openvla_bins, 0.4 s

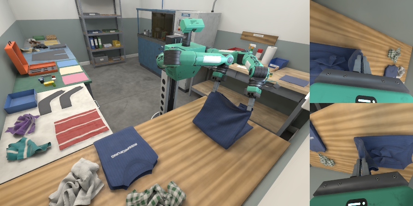R 409 -86 961, -23 94 26, 76 0 66, 4. L 541 34 798, -19 98 8, -72 -9 -68, 5. Base. Camera 1555, 3 -82 -58

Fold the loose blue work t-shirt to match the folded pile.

158 143 162 116 121 135 0 158 142 163 127 122 142 0 128 128 128
